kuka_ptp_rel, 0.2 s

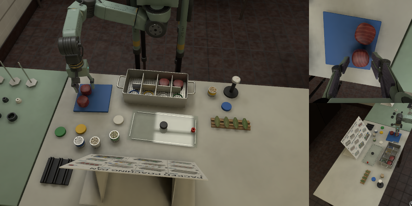R joints 92 104 -78 103 -74 98 0, 601 -300 54, 0 0 -100, 22 -97 0, 60. Torso joints 609. Base. Camera 1271 94 933, -57 -6 -82, -10 99 0

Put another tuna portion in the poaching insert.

GRIP(42.9)
